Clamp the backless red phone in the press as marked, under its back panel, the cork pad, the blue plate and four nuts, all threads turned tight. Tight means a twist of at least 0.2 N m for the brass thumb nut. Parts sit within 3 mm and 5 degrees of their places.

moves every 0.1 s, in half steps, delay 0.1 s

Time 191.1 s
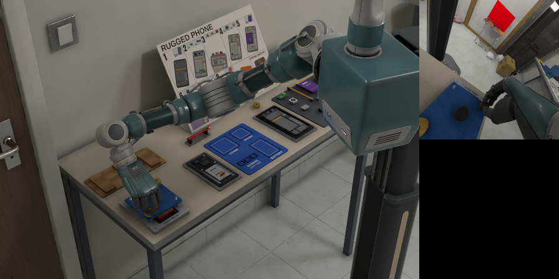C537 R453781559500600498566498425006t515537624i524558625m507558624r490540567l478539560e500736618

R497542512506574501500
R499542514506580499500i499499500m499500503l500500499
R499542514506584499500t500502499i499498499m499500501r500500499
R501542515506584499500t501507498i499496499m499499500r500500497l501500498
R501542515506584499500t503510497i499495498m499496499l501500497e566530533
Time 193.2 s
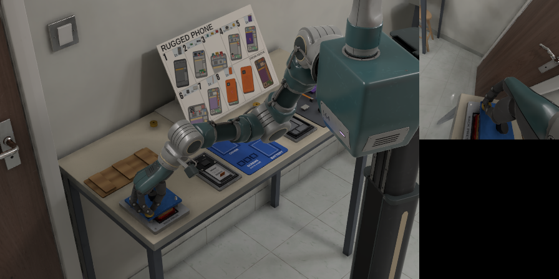C537 R454782559498600499406498466005t513542622i523555624m508568626r490541558l479541552e537759622

R501444551500518498500m499505499
R500466576502526498500t500492500i499506500r500500502l500500503
R497490598502532498500m499501500r500500502
R495500607500534500500
R494502611500534500500t500499500
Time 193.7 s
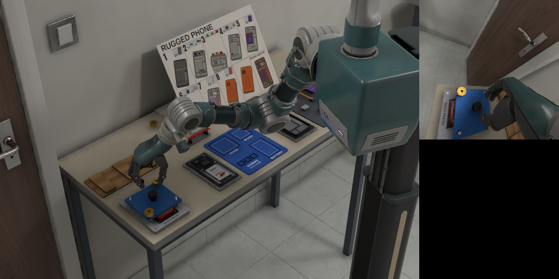C537 R453774579500600500401500487033t515523624i524571626m507572625r490541565l479539559e538757629

R494504609502534500500
R495506607502532500500
R495510605502532500500
R495514605502534500500
R495516605502534500500
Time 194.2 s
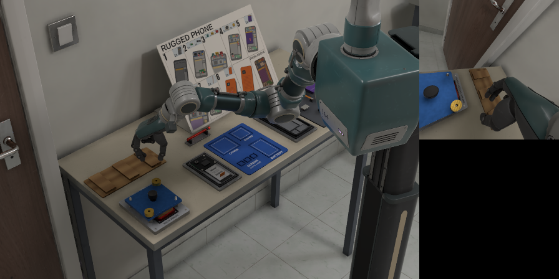C537 R451776608500600499402500518034t515522624i524571626m506572625r490541566l479539559e547755637

R495516607502534500500
R495514607502532500500
R495514605502532500500
R495514605502534500500
R495516605502534500500
